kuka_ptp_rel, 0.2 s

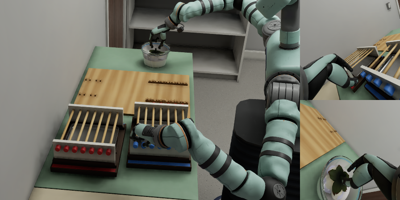R joints 84 83 -75 101 88 -54 52, 599 -311 95, 7 1 -100, 98 18 7, 11, tips 12 23 104, 12 57 105, 5 37 63. L joints 5 60 34 111 107 -79 27, 471 432 133, 28 -38 -88, -94 8 -33, 11, tips 12 -23 104, 13 -57 106, 5 -36 62. Torso joints 195. Base. Camera 241 1346 890, 18 -82 -54, -97 -25 4

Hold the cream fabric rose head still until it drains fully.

R: PTP_REL {A1 -0.86, A2 -0.33, A3 -0.16, A4 0.02, A5 -1.35, A6 0.88, A7 0.43}
R: GRIP(11.6)
L: GRIP(11.5)
